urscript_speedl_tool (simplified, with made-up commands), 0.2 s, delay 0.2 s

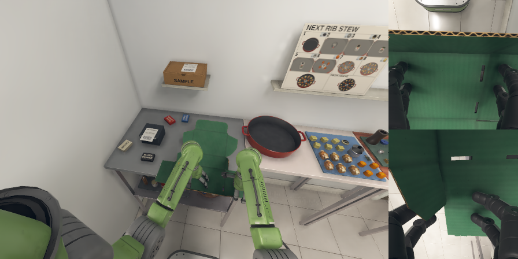R 211 729 290, 4 100 -8, 19 7 98, 55, tips 19 -36 146, 18 35 146, -18 35 147, -18 -35 147. L -9 739 351, 0 100 1, -98 0 19, 126, tips 18 74 146, 18 -75 147, -18 -74 147, -18 74 147. Base. Camera 754, 0 72 69, 100 0 0

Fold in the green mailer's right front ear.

right: speedl(in_tool([0.086, 0.079, -0.016, -0.12, 0.56, 0.00]), a=5)
right: rq_move(145)
right: set_thumb([0.000, 0.000, 0.000])
right: set_index([0.000, 0.000, 0.000])
right: set_middle([0.000, 0.000, 0.000])
right: set_ring([0.000, 0.000, 0.000])
left: speedl(in_tool([0.000, 0.000, 0.000, 0.00, 0.00, 0.00]), a=5)
left: rq_move(17)
left: set_thumb([0.000, 0.000, 0.000])
left: set_index([0.000, 0.000, 0.000])
left: set_middle([0.000, 0.000, 0.000])
left: set_ring([0.000, 0.000, 0.000])
set_base([0.000, 0.000, 0.00])
